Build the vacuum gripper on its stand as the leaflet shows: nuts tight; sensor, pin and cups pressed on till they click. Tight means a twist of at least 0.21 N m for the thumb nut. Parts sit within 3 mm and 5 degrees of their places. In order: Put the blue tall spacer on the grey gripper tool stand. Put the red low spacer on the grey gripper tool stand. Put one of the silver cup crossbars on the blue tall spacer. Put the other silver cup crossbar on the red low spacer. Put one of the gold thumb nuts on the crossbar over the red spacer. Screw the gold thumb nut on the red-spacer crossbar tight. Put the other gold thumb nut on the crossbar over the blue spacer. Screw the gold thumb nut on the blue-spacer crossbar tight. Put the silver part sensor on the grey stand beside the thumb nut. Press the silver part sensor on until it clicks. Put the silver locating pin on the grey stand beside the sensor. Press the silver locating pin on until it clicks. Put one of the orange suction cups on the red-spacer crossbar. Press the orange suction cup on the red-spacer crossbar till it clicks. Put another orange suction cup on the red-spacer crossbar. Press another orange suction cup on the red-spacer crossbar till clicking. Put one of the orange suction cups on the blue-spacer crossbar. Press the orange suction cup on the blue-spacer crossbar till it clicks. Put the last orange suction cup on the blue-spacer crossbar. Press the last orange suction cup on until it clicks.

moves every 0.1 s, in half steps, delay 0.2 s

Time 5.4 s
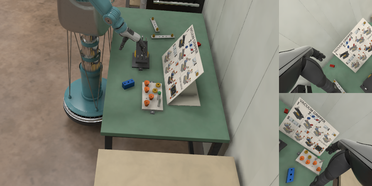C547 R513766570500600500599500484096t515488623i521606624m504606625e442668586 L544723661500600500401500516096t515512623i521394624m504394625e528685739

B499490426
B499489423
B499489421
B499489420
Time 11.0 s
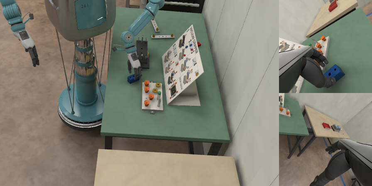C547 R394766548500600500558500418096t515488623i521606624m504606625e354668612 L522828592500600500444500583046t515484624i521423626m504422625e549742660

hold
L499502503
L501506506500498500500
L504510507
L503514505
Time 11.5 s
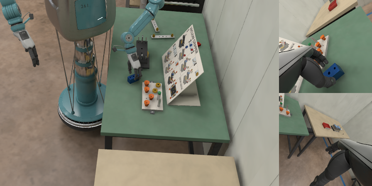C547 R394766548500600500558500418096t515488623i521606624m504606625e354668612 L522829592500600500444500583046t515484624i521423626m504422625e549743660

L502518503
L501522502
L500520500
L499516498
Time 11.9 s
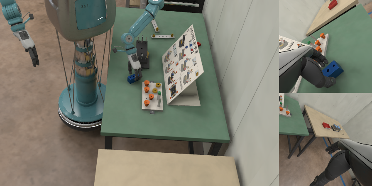C547 R394766548500600500558500418096t515488623i521606624m504606625e354668612 L522832593500600500443500582046t515484624i521423626m504422625e549745661

hold
hold
hold
Lt500494500i500506500m500505500
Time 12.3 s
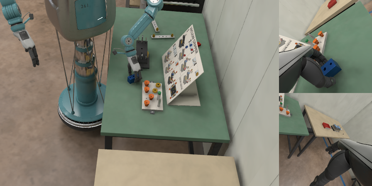C547 R394766548500600500558500418096t515488623i521606624m504606625e354668612 L522835593500600500443500582046t515484624i521423626m504422625e548747661

Lt500489500i500512500m500511500
Lt500488500i500512500m500512500
Lt500497500i500503500m500501500
Lt501490497i500506498m500501499
Lt502479493i499513495m500504497
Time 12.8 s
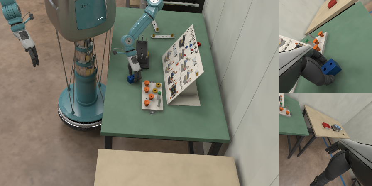C547 R394766548500600500558500418096t515488623i521606624m504606625e354668612 L522835593500600500443500582029t515475625i521432626m504431625e548747661

Lt502473490i499518494m500508497
L500500500i499518494
Lt503474491i500520494m500509498
hold
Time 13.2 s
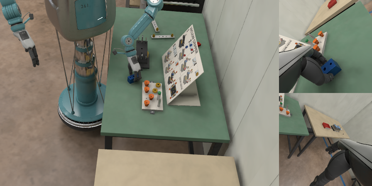C547 R394766548500600500558500418096t515488623i521606624m504606625e354668612 L522835593500600500443500582025t515472623i521433625m504431624e548747661

hold
L500500500t503475491
Lt502476492i498517494
Lt502478493i498516495m500507498
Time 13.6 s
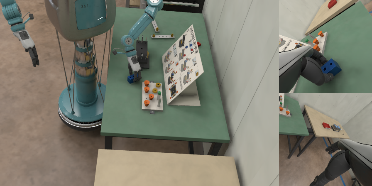C547 R394766548500600500558500418096t515488623i521606624m504606625e354668612 L522835593500600500443500582024t515472624i522433625m504432625e548747661

Lt502479493
Lt502480494i500515496
L500484500m501506498
L500456500
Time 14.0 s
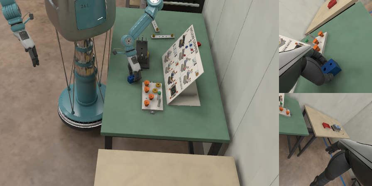C547 R394766548500600500558500418096t515488623i521606624m504606625e354668612 L522835593500600500443500582025t515472624i521433625m504432625e548747661

L502420503500496500500t502481494i499514496
L503390512500486500500i499513496
L506384529500468500500t502482495
L509396551500444500500t502481494
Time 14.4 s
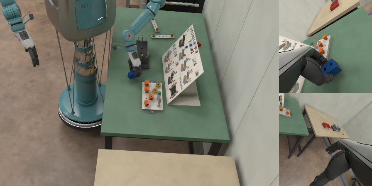C547 R394766548500600500558500418096t515488623i521606624m504606625e354668612 L523824594500600500441500581025t515473624i521434626m505432625e550742662

L513418566503426501500t502480494i499514495
L515434573503420501500
L513448574502420499500e496480493
L513456574502418499500t503478493i499515495e493458488
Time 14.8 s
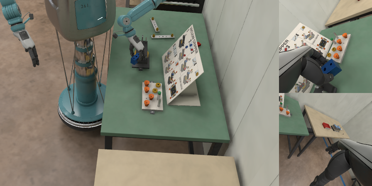C547 R394766548500600500558500418096t515488623i521606624m504606625e354668612 L525803605499600500413500550025t515473624i521434625m505432625e554732664

L515462573502418499500t503477492m500507497e490438487
L515466573502418499500i499516495e486428488
L515472573502420499500e488420495
Re500498500 L515474573502418499500t503476492e491432505
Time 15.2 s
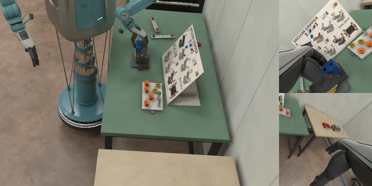C547 R394766548500600500558500418096t515488623i521606624m504606625e354668612 L527795618499600499400499501025t515473624i521434625m505432625e554724663

L515476573502418499500e508460521
L515482573503418501500e523488535
L515488573503418501500
L515492573503418501500
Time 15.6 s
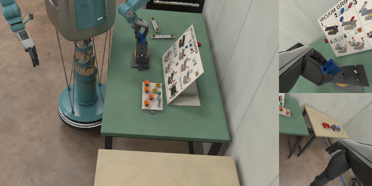C547 R394766548500600500558500418096t515488623i521606624m504606625e354668612 L530790633500600499416500446025t516472624i520433625m504433624e553711665

L514500575503418501500t502478493
L515510573502418499500
L513526562502432499500
L509544543503454501500
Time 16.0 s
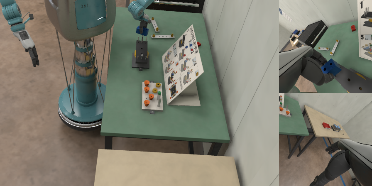C547 R394766548500600500558500418096t515488623i521606624m504606625e354668612 L533788648500600500460500408025t516472624i520433625m504433624e560712676

L502542524501474502500
L501520509
hold
L500498500502500499500
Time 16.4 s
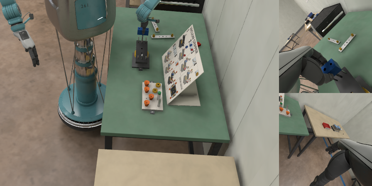C547 R394766548500600500558500418096t515488623i521606624m504606625e354668612 L535796658500600500496500400025t516472624i520433625m504433624e565718685

hold
L500500500500500500500
L502502499
L502508499
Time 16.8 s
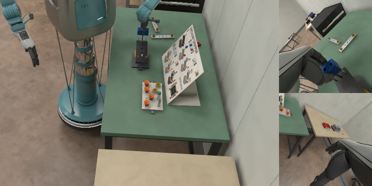C547 R394766548500600500558500418096t515488623i521606624m504606625e354668612 L535796658500600501498501400025t516472624i520433625m504433624e565718685

L502516499
L500522500
L500524500
L500524500499500498500
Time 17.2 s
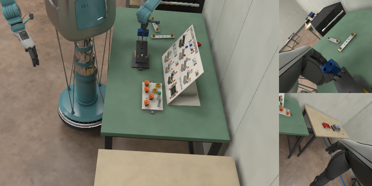C547 R394766548500600500558500418096t515488623i521606624m504606625e354668612 L535799658500600501498501400025t516472624i520433625m504433624e565719685

L500518500
hold
hold
hold
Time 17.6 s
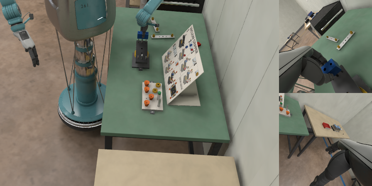C547 R394766548500600500558500418096t515488623i521606624m504606625e354668612 L535803658501600500498500400025t516472624i520433625m504433624e565722684

L500512500
L500524500
L500528500
L500528500
L500528500
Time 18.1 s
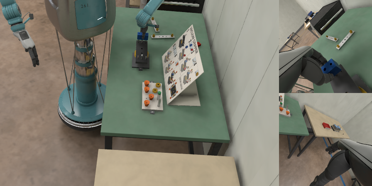C547 R394766548500600500558500418096t515488623i521606624m504606625e354668612 L535806658501600500498500400025t516472624i520433625m504433624e565723683

L500526500
L500520500
L500514500
L502508499
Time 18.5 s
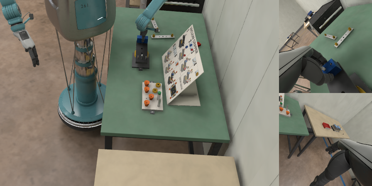C547 R394766548500600500558500418096t515488623i521606624m504606625e354668612 L536811658501600500498500400025t516472624i520433625m504433624e564727682

hold
hold
hold
L500500500t501483495i500512496m500505498
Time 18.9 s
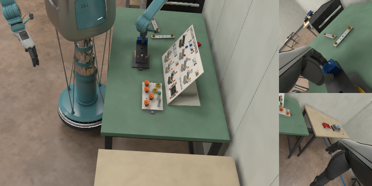C547 R394766548500600500558500418096t515488623i521606624m504606625e354668612 L536814658501600500498500400025t515472624i520433625m504433624e564728681

Lt500494499i500504499m500502500
Lt500501500i500499500m500499500
Lt500501500i500499500m500499500
Lt500502500i500498500m500498500
Lt500502500i500498500m500498500
Lt500506500i500495500m500494500
Lt500509500i500492500m500492500
Lm500494500
hold
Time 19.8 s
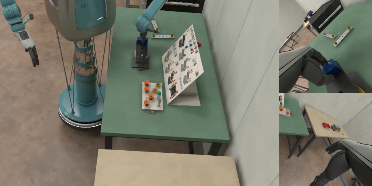C547 R394766548500600500558500418096t515488623i521606624m504606625e354668612 L536814658501600500498500400033t515476624i521429625m504429625e564728681

hold
hold
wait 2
L500496500
L503474501500496500500
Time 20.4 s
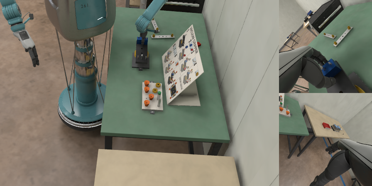C547 R394766548500600500558500418096t515488623i521606624m504606625e354668612 L536814658501600500498500400047t515484624i521423625m504423625e564728681

L511452503500488500500
L533450509500464500500
L553462515501440502500
L565476520501426502500i501500500
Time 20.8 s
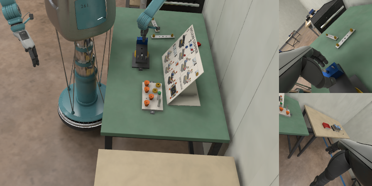C547 R394766548500600500558500418096t515488623i521606624m504606625e354668612 L537807659501600500504500400047t515484624i521423625m504423625e565725684

L569486520500422500500
L568496521500422500500
L568500521500424500500
L568502521502424499500e502502555
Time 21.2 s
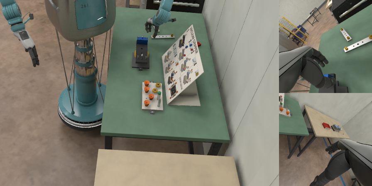C547 R394766548500600500558500418096t515488623i521606624m504606625e354668612 L551803663500600500555500417047t515484624i521423625m504423625e569724699

L568504521500424500500
L568506521499424498500
L568506521499422498500
L568508521500422500500
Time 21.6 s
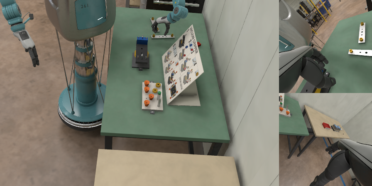C547 R394766548500600500558500418096t515488623i521606624m504606625e354668612 L563803666499600501588501453047t515484624i521423625m504423625e569725712

L568510521500424500500
L568512521502424499500
L569512520501424497500
L568514521499424498500
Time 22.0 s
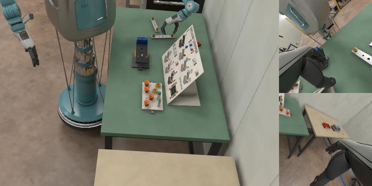C547 R394766548500600500558500418096t515488623i521606624m504606625e354668612 L580805671499600500599501515047t515484624i522423625m504423625e568727721

L568516521499424498500
L568518521500422500500
L568518521499422498500
L568520521499424498500
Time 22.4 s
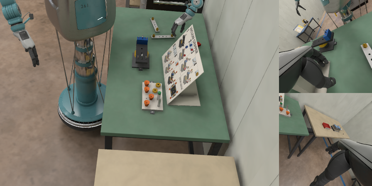C547 R394766548500600500558500418096t515488623i521606624m504606625e354668612 L594808676499600500576500566047t515484624i522423625m504423625e567730728

L567520519499424498500e493500520
L567524519499424498500e496500514
L568526518499424498500
L568530521502422499500
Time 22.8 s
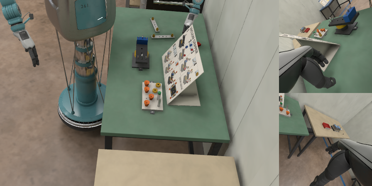C547 R394766548500600500558500418096t515488623i521606624m504606625e354668612 L608813680499600500528500596047t515484624i522423625m504423625e565731732

L568536521502422499500
L565548520499424498500
L560558516499432498500
L538564510502456499500
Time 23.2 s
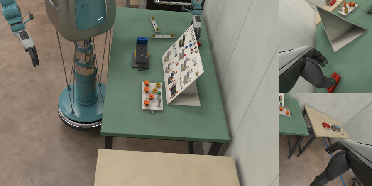C547 R394766548500600500558500418096t515488623i521606624m504606625e354668612 L623819684499600500472500596047t515484624i522423625m504423625e565732733

L515560503502480499500
L502540499
hold
hold
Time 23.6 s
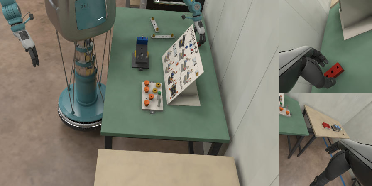C547 R394766548500600500558500418096t515488623i521606624m504606625e354668612 L630832687499600500446500584047t515484624i522423625m504423625e566740727

hold
L498514497t500494500i500506500m500505500
L500526496t500489500i500511500m500510500
L500528496t500488500i500512500m500511500
